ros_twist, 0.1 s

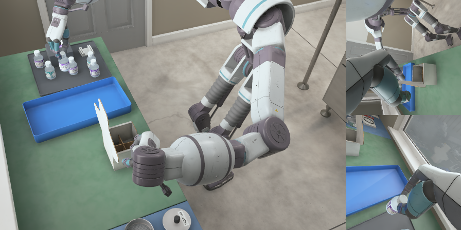R 753 -284 219, 1 0 -100, 77 64 1, 9, tips 21 37 153, 24 80 154, 9 54 79. L 735 418 301, 34 -55 -76, 80 60 -7, 20, tips 22 -30 153, 23 -86 155, 9 -54 93. Base. Camera 1002 1073 1234, -36 -58 -73, -87 48 5

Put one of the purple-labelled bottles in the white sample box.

right_twist: {linear: {x: -0.077, y: 0.220, z: 0.001}, angular: {x: 0.00, y: 0.00, z: 0.00}}
right_gripper: {position: 0.000}
right_thumb: {thumb_x: 0.000, thumb_y: 0.000, thumb_z: 0.000}
right_index: {index_x: 0.000, index_y: 0.000, index_z: 0.000}
right_middle: {middle_x: 0.000, middle_y: 0.000, middle_z: 0.000}
left_twist: {linear: {x: 0.000, y: 0.000, z: 0.000}, angular: {x: 0.00, y: 0.00, z: 0.00}}
left_gripper: {position: 0.020}
left_thumb: {thumb_x: 0.000, thumb_y: 0.000, thumb_z: 0.000}
left_index: {index_x: 0.000, index_y: 0.000, index_z: 0.000}
left_middle: {middle_x: 0.000, middle_y: 0.000, middle_z: 0.000}
cmd_vel: {linear: {x: 0.000, y: 0.000}, angular: {z: 0.00}}
